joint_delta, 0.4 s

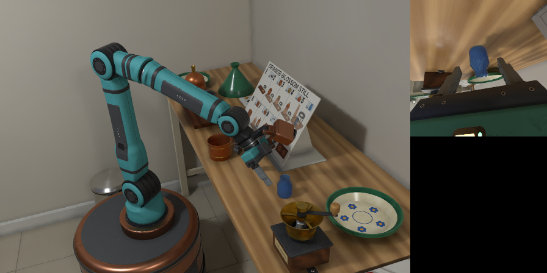R joints 41 -7 117 -2 30 2, 548 -431 68, 48 -44 -76, 67 74 -1, 76. Camera 236 -1487 872, 8 86 -50, 99 -14 -9

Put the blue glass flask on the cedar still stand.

R501542498505464497500
